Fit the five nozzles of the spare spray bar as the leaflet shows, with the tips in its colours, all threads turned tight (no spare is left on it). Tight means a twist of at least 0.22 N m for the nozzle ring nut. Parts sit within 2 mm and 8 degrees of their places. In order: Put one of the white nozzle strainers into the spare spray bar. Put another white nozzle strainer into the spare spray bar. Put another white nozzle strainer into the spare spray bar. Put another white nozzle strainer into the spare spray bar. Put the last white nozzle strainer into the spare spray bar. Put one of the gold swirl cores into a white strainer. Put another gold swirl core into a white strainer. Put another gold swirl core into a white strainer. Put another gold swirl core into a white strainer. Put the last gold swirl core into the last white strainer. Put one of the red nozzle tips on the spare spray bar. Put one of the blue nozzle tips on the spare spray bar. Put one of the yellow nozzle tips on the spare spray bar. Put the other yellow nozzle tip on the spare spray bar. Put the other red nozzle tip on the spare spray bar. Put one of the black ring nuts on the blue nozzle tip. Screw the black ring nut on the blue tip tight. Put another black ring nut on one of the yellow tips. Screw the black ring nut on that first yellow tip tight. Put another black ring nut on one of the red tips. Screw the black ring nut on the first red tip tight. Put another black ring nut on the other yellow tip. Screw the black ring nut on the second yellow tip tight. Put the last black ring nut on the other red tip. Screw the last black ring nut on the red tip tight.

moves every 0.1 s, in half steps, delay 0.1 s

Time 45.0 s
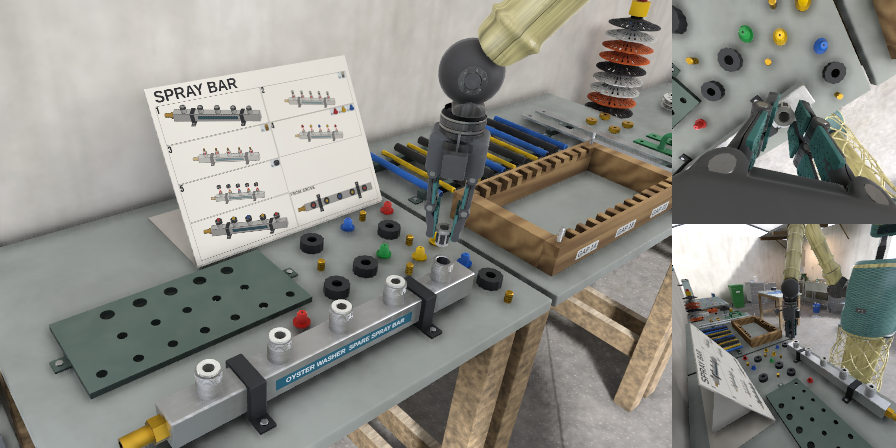C531 R549617450500600500597500474023e625467434

R502508477
R501510487500502500500
R500512494500518500500
R499512496500536500500
R499510498500544500500e475494476
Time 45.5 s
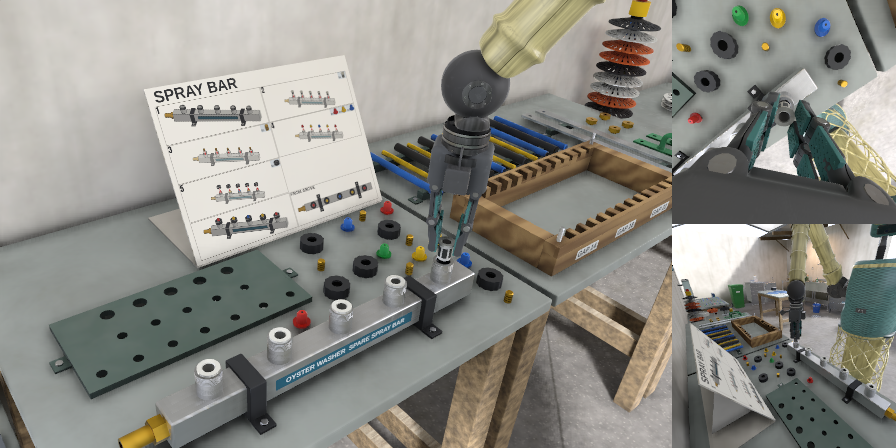C531 R549619445500600500594500465023e619466429

R500508500500546500500e476496475
R500512500500546500500e472496473
R500516500500544500500e466500474
R499518498500532500500e470502483
R500518500502520499500e477506492
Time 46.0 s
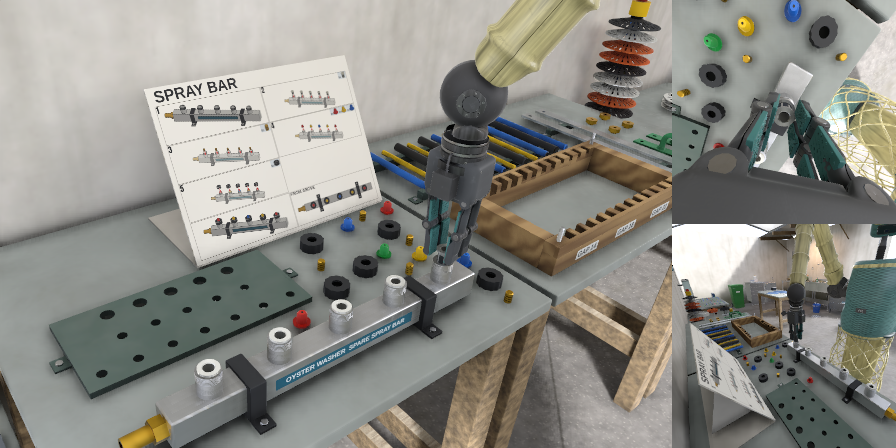C531 R549623445500600500571500430023e612466423

R500512500e487506497
R500504500500502500500e496502499
hold
hold
R500500500500500500514
